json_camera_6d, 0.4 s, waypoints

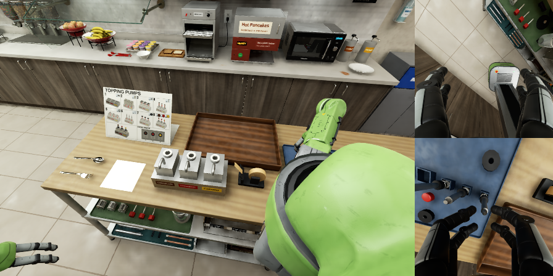R 460 71 856, -1 71 70, -98 12 -13, 25, tips 19 -21 147, 18 20 146, -18 21 147, -18 -20 146. L -512 368 500, 0 71 71, 82 -40 41, 126, tips 18 74 147, 18 -74 147, -18 -74 147, -18 74 147. Base. Head -35 45. Camera 803, 0 -71 -71
{"right": {"position": [0.460, 0.071, 0.856], "rotation": [0.181, 0.694, -0.697, -0.983, 0.123, -0.133], "gripper": 0.025, "thumb": [0.019, -0.021, 0.147], "index": [0.018, 0.020, 0.146], "middle": [-0.018, 0.021, 0.147], "ring": [-0.018, -0.020, 0.146]}, "left": {"position": [-0.512, 0.368, 0.500], "rotation": [-0.573, -0.580, 0.579, 0.820, -0.404, 0.406], "gripper": 0.126, "thumb": [0.018, 0.074, 0.147], "index": [0.018, -0.074, 0.147], "middle": [-0.018, -0.074, 0.147], "ring": [-0.018, 0.074, 0.147]}, "base": [0.000, 0.000, 0.000], "head": [-0.611, 0.785]}

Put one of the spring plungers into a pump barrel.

{"right": {"position": [0.460, 0.076, 0.860], "rotation": [0.181, 0.696, -0.695, -0.983, 0.125, -0.131], "gripper": 0.025, "thumb": [0.019, -0.021, 0.147], "index": [0.018, 0.020, 0.146], "middle": [-0.018, 0.021, 0.147], "ring": [-0.018, -0.019, 0.146]}, "left": {"position": [-0.512, 0.368, 0.500], "rotation": [-0.573, -0.580, 0.579, 0.820, -0.405, 0.406], "gripper": 0.126, "thumb": [0.018, 0.074, 0.147], "index": [0.018, -0.074, 0.147], "middle": [-0.018, -0.074, 0.147], "ring": [-0.018, 0.074, 0.147]}, "base": [0.000, 0.000, 0.000], "head": [-0.611, 0.785]}
